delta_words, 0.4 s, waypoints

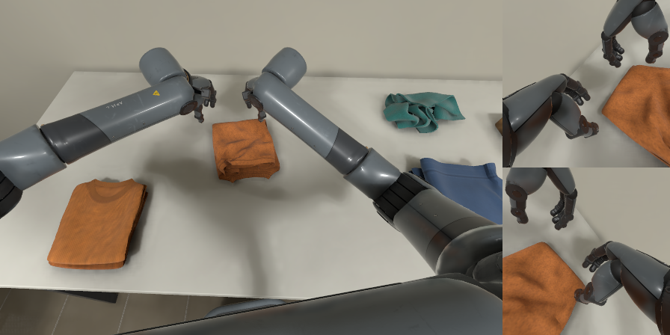R 16 510 547, 0 100 -1, -39 1 92, 48, tips 17 16 123, 27 80 124, 6 82 124, -16 82 121. L -135 502 540, 2 100 -1, -28 0 -96, 49, tips 17 -14 123, 26 -79 125, 6 -80 125, -16 -80 121. Base. Head -9 56. Camera 1401, 0 83 56, 100 0 0

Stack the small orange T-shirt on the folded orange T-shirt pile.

R right 4 away 14 ccw 8 open 2t499497500i500500500m500498500r500498500 L right 28 down 7 away 5 ccw 2 open 1t500500500i500500500m500500500r500500500 B500500500 E500499
